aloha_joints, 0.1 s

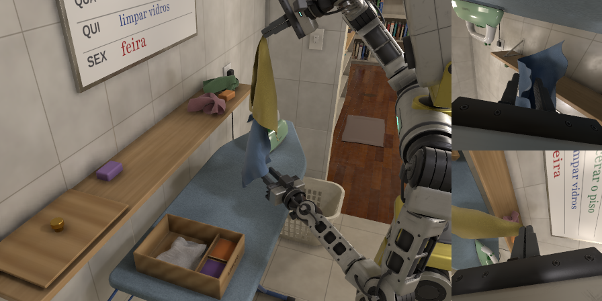R joints 135 21 -83 94 -103 98 -18, 471 -59 1429, 84 -8 -53, 53 -1 85, 1. L joints 5 17 -42 106 -36 -4 -129, 452 -42 991, 75 -66 9, 66 75 0, 28. Torso joints 485. Base. Camera 236 941 1653, 30 -81 -50, -94 -33 -2
[0.082, 0.288, -0.737, 1.852, -0.621, -0.078, -2.258, 0.26, 2.358, 0.365, -1.445, 1.639, -1.796, 1.704, -0.307, 0.01, 0.485, 0.000, 0.000, 0.000]

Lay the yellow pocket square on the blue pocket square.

[0.114, 0.272, -0.749, 1.825, -0.617, -0.087, -2.254, 0.26, 2.358, 0.365, -1.445, 1.639, -1.797, 1.704, -0.306, 0.00, 0.485, 0.000, 0.000, 0.000]
